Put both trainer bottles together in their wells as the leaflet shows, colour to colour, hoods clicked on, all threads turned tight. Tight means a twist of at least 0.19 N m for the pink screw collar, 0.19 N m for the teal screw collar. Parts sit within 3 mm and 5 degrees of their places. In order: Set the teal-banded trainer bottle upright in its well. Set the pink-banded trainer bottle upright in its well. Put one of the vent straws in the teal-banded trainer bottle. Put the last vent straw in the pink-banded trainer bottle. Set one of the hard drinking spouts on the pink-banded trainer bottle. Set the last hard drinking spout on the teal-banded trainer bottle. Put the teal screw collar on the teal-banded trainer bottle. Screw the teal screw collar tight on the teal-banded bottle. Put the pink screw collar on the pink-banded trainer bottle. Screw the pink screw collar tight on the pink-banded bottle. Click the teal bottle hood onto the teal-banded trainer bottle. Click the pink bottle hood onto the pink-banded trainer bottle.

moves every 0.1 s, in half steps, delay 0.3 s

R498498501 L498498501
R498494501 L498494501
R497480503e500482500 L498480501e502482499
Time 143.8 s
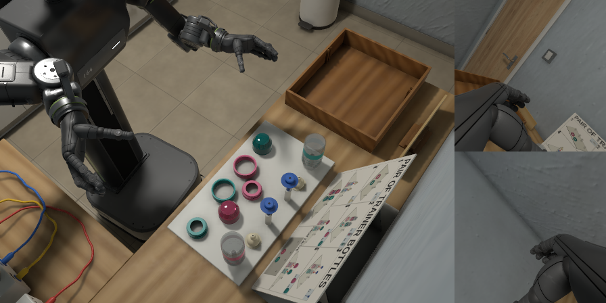C558 R445636331592515463462504408081t513490603i518589604m503590605r489590602l476588586e342615362 L508694437547516413412501453081t513510603i518411604m503411605r489410602l476412586e448739516

R498460504e501464502 L500460503e502464499
R498442504e501448502 L498442504e503448497
R498436504e501444502 L498436504e506444495
R498440501e501444502 L497440503e505446496
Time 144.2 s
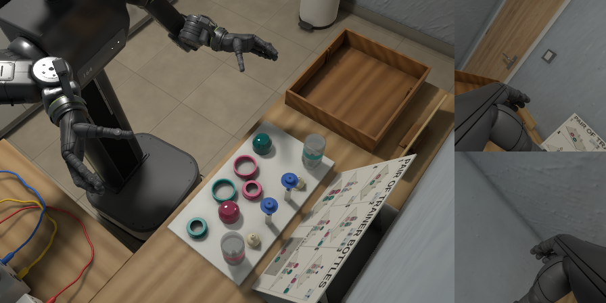C558 R445632331592515463462504408081t513490603i518589604m503590605r489590602l476588586e342613362 L508690437546516413412501453081t513510603i518411604m503411605r489410602l476412586e449737516

R498448501e502448499 L498450501e498448501
R498466501e505456496 L498466501e491456508
hold
hold
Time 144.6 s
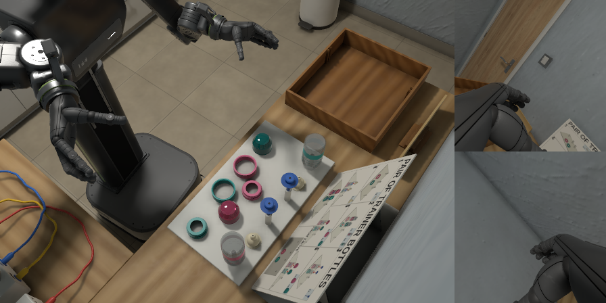C558 R445622331592515463462504408081t513490603i518589604m503590605r489590602l476588586e342603363 L508680437546516413412501453081t513510603i518411604m503411605r489410602l476412586e449727515

hold
hold
hold
hold
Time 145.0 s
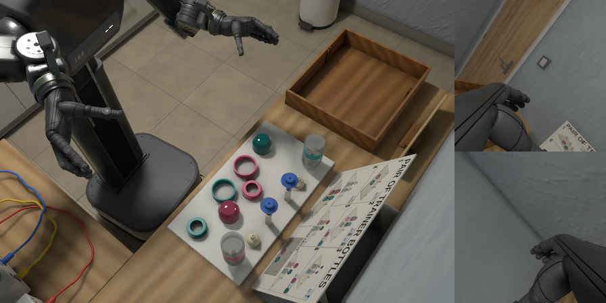C558 R445621331592515463462504408081t513490603i518589604m503590605r489590602l476588586e342600362 L508679437546516413412501453081t513510603i518411604m503411605r489410602l476412586e448724516

B503503497
B512510489
B524521478
B535530469
B541535464
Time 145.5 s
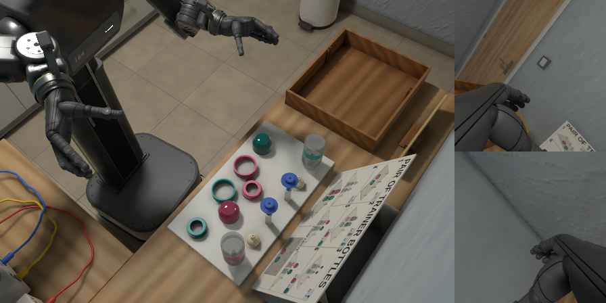C558 R444621331591514462461504408081t513490603i518589604m503590605r489590602l476588586e344600363 L508678437546516413411502454081t513510603i518411604m503411605r489410602l476412586e451724516

R514500503 B542535464
B537531468
B526523476
B513511488
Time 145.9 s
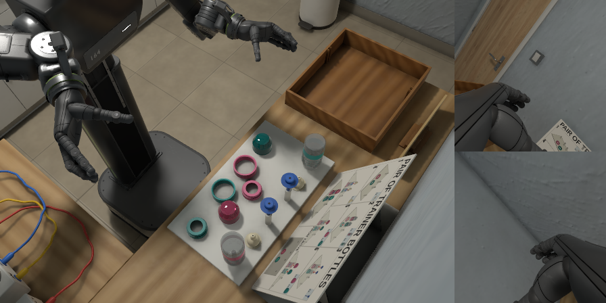C558 R452621329588515454453504412081t513490603i518589604m503590605r489590602l476588586e354600369 L525679428538516409408501462081t513510603i518411604m503411605r489410602l476412586e476724511

hold
hold
hold
hold
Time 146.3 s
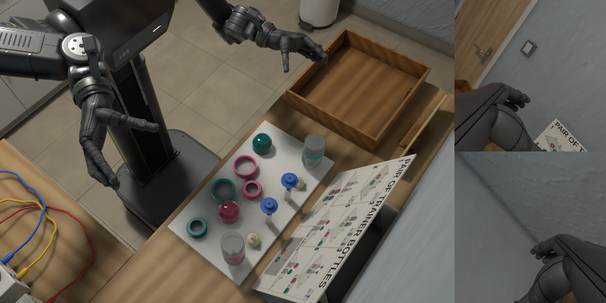C558 R456621326585515449448504414081t513490603i518589604m503590605r489590602l476588586e358600372 L535679421533516407406501467081t513510603i518411604m503411605r489410602l476412586e487724508

hold
hold
hold
hold
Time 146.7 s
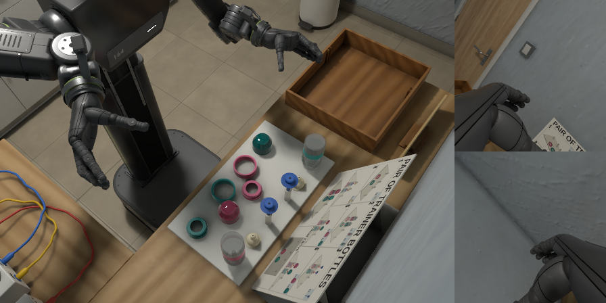C558 R456621325585515449448504414081t513490603i518589604m503590605r489590602l476588586e359600371 L534679421533516407406501467081t513510603i518411604m503411605r489410602l476412586e486724508

hold
hold
hold
hold
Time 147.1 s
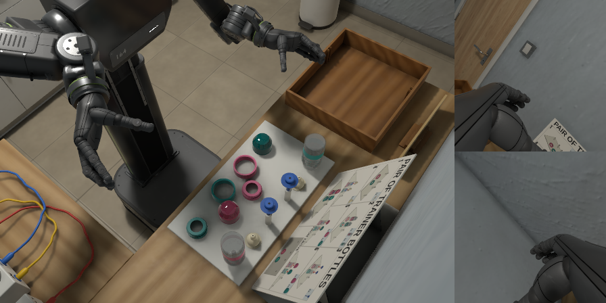C558 R455621326585515449448504414081t513490603i518589604m503590605r489590602l476588586e359600371 L534679421533516407406501467081t513510603i518411604m503411605r489410602l476412586e486724508

hold
R496506502507500498500
R494524500519498493500
R494548498537494487500e485520487
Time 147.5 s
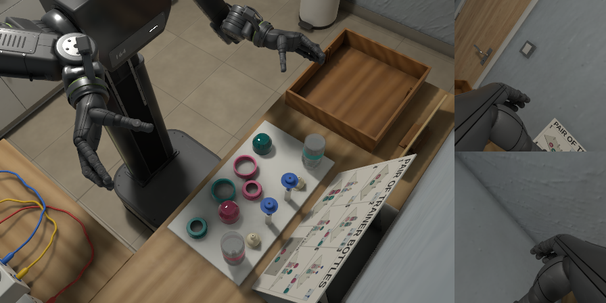C558 R456621325585515449448504414081t513490603i518589604m503590605r489590602l476588586e359600371 L534679421533516407406501467081t513510603i518411604m503411605r489410602l476412586e486724508

R494572500558492478500e476532482
R498592509577488468500e469542478
R503604524596486458500e462558470
R512604542613486444500e458570466
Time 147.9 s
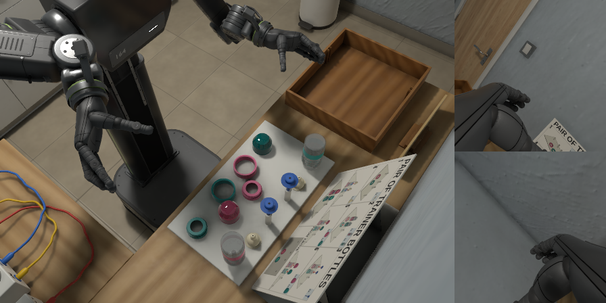C558 R455626325587517453450518415081t513490603i518589604m503590605r489590602l476588586e356603370 L534679421533516407406501467081t513510603i518411604m503411605r489410602l476412586e486724508

R520592562629486432500e455584464
R530570576644490418500e455596464
R536536581657494406500e457610464
R537498571666502395500e463622466
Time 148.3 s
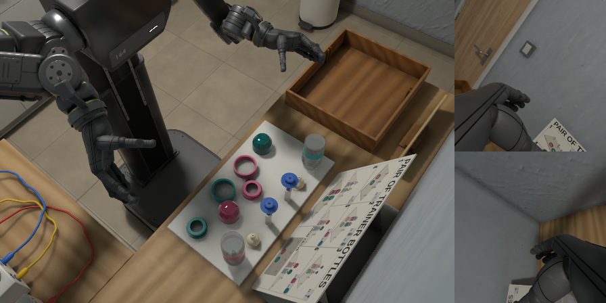C558 R457646331595513472473580446081t513490603i518589604m503590605r489590602l476588586e349614364 L534679421533516407406501467081t513510603i518411604m503411605r489410602l476412586e487724508

R531466547676510387500e469636468
R518446510684520384500e478644473
R502448467691528387500
R486470425694536393500e500658484
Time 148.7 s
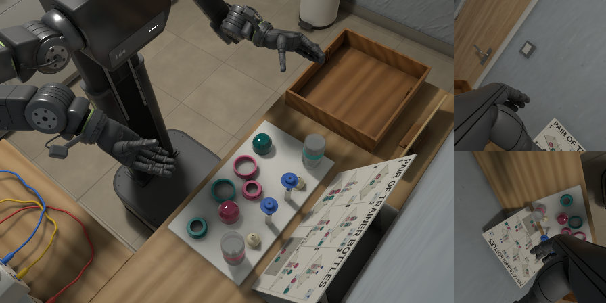C558 R463649342595485472522595524081t513490603i518589604m503590605r489590602l476588586e343633358 L534679421533516407406501467081t513510603i518411604m503411605r489410602l476412586e486724508

R476514398698542404500e513660490
R474570389696546418500e524658500
R480624404694546437500e534648506
R494668437687542454500e542636512
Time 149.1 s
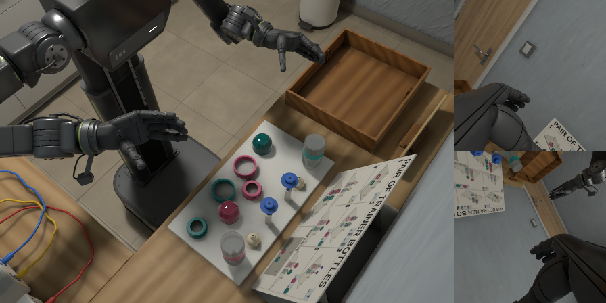C558 R462642332569488429568480570081t513490603i518589604m503590605r489590602l476588586e342658355 L534679421533516407406501467081t513510603i518411604m503411605r489410602l476412586e487724508

R506692481676536469500e549622516
R518698526663530484500e553608519
R523686565647522497500e554594520
R526660593628512507500e551578520
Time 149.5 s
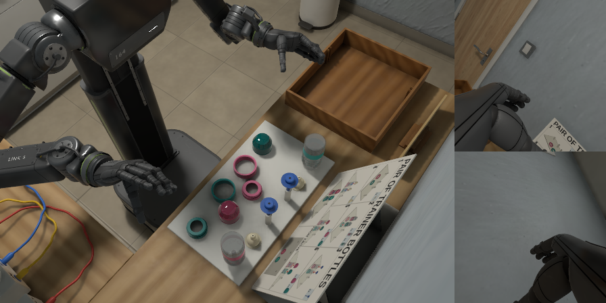C558 R460668318556551435559420488081t513490603i518589604m503590605r489590602l476588586e348681357 L534679421533516407406501467081t513510603i518411604m503411605r489410602l476412586e487724508

R525630606609504511500e547564519
R519598603588500514500e541550517
R514570588568496513500e534536513
R509544566546496511500e525524508
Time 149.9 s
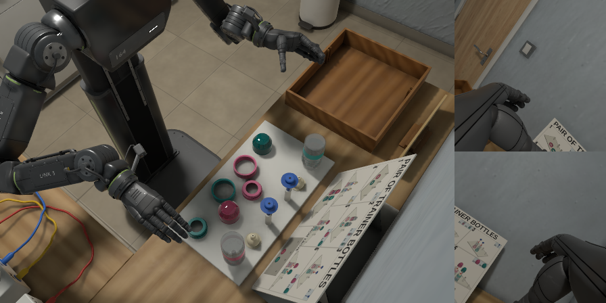C558 R463696330552583481555450433081t513490603i518589604m503590605r489590602l476588586e356696361 L534679421533516407406501467081t513510603i518411604m503411605r489410602l476412586e487724508

R505524541526496506500e515514505
hold
hold
hold
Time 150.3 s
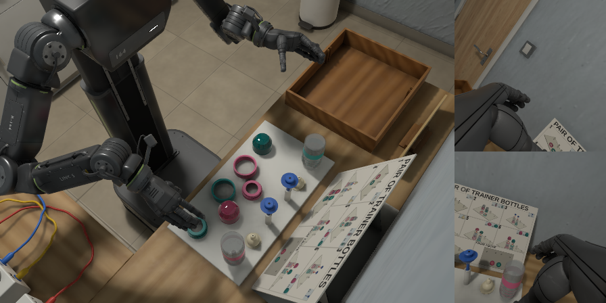C558 R466709346546587517558485420081t513490603i518589604m503590605r489590602l476588586e361702363 L534679421533516407406501467081t513510603i518411604m503411605r489410602l476412586e486724508

hold
hold
hold
R497496503
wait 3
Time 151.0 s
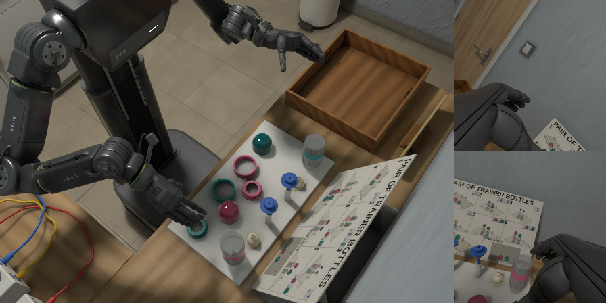C558 R466709347545587518559486420081t513490603i518589604m503590605r489590602l476588586e361702363 L534679421533516407406501467081t513510603i518411604m503411605r489410602l476412586e486724508

L503508497507506498500t500498501i500502501m500502500r500502500l500501501
L508516491515510497500t500494502i500503501r500504500l500503502
L514526483524516497500t500475504i500512503m500507501
L520532480529520493500t500496501i500502501m500501500
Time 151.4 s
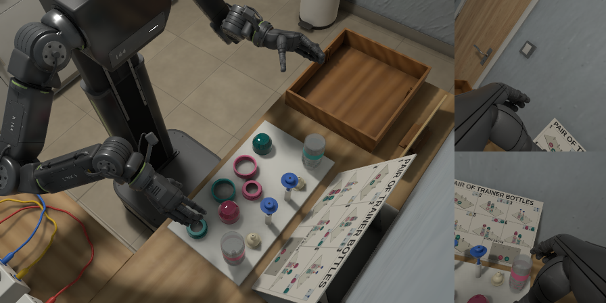C558 R465709347545587518559486420081t513490603i518589604m503590605r489590602l476588586e361702363 L534679420532517407405502467081t513510603i518411604m503411605r489410602l476412586e487724508

L521536476532524493500t500504499m500501500
L521538476535526493500
L522540474536526494500
L522540474538528493500e559452517
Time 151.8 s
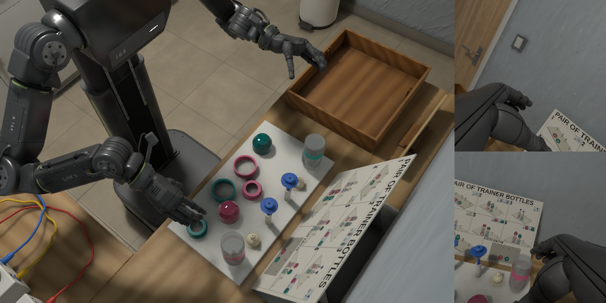C558 R465709347545587518559486420081t513490603i518589604m503590605r489590602l476588586e361702363 L537685417523530408403509479073t513500606i518416606m503414606r490414602l476415587e493720512

L522538474538526493500e557452510
L521538473538526493500e554452504
L521538473536526494500
L521540473535526493500
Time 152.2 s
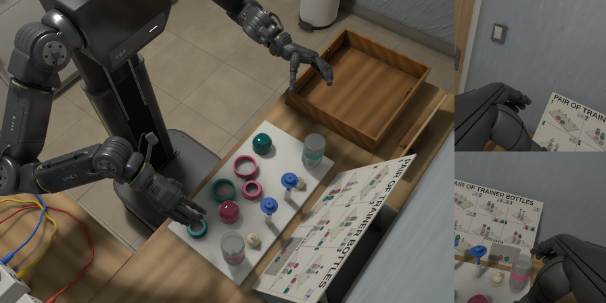C558 R465709347545587518559486420081t513490603i518589604m503590605r489590602l476588586e361702363 L541693411509552415401516499080t513507604i518415606m503414605r489414602l476415588e503712514

L521540473535526493500
L522540471535526493500
L522538471536526494500
L520538470536526494500
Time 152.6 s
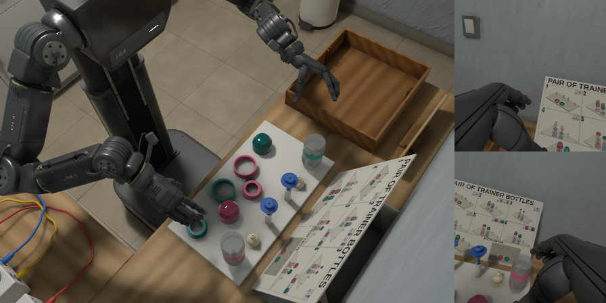C558 R465709347545587518559486420081t513490603i518589604m503590605r489590602l476588586e361702363 L544701406499568427403518518080t513507604i518415606m503414605r489414602l476415588e510706513

L518540473534524495500
L515542476529522493500
L511540484521516494500
L506536490514512496500
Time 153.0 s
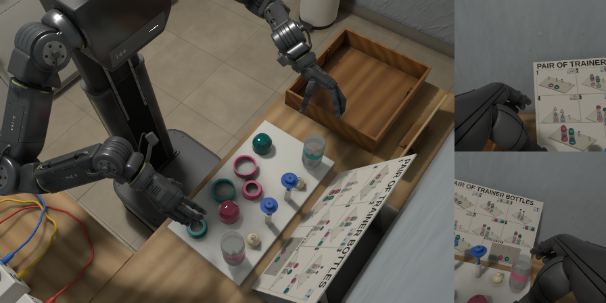C558 R466709347545587518559486420081t513490603i518589604m503590605r489590602l476588586e361702363 L547709402492582443408515536080t513507604i518415606m503414605r489414602l476415588e516700507

L503524497
L500512500
L499502502501500498500
hold
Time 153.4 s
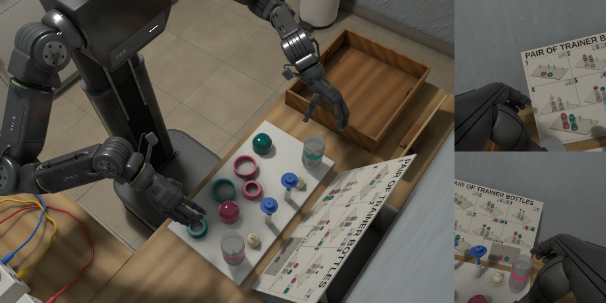C558 R465709347545587518559486420081t513490603i518589604m503590605r489590602l476588586e361701363 L549715400490587451411514544080t513507604i518415606m503414605r489414602l476415588e517699504

L499498502
L499500502
L493504499
L487510497
